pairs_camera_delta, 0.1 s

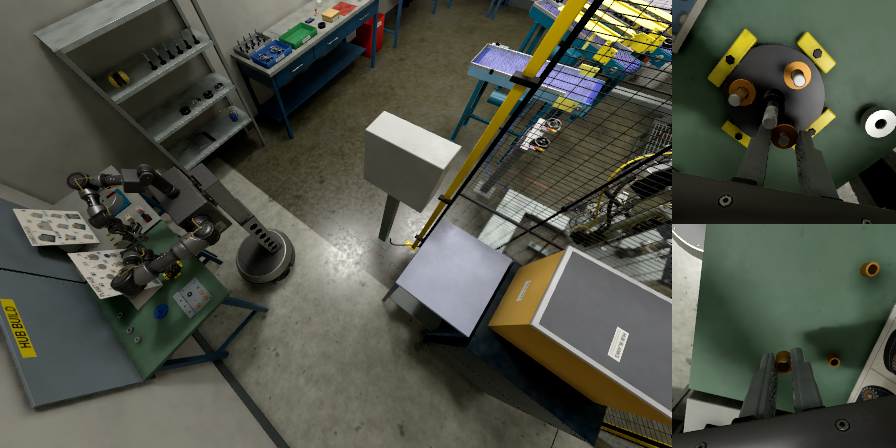R -1268 101 1505, 9 43 90, -18 90 -41, 15. L -1048 278 1460, 9 43 90, 18 -90 41, 25. Base. Camera 2245, -9 -43 -90

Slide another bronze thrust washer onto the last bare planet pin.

R: position x=+0 y=+0 z=+0 grip=-15 | L: position x=+1 y=+6 z=+14 rotation rx=+0.0 ry=-0.1 rz=+0.0 grip=-12 | base forward=+0 left=+0 turn_left=+0.0
